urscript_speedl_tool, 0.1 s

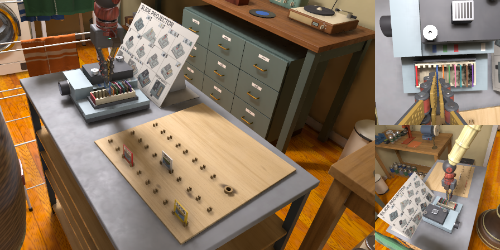R -222 528 993, -6 99 9, 84 0 54, 2. Base. Camera 671, 6 58 81, 100 -10 0

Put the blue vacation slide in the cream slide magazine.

speedl(in_tool([0.003, -0.002, 0.019, 0.00, 0.08, 0.00]), a=5)
rq_move(255)
set_base([0.000, 0.000, 0.00])
